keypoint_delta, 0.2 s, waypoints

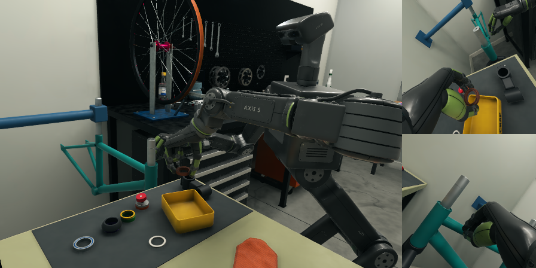R -156 397 982, -61 70 -38, -60 -72 -36, 0, tips 14 41 124, 21 51 126, 4 50 125, -12 51 122, -28 53 109. L -28 302 674, 0 100 0, 85 0 -53, 34, tips 16 -21 124, 24 -70 126, 6 -70 126, -10 -43 56, -22 -42 51. Base. Camera 414, 2 28 96, 100 -6 0

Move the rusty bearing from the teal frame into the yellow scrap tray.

R500500500501499499501499499t500502499i499497499m500499500r500500500l500501500 L518524468489500506515500490t501482496i498512497m500508498r500501501l500500500 B500500500
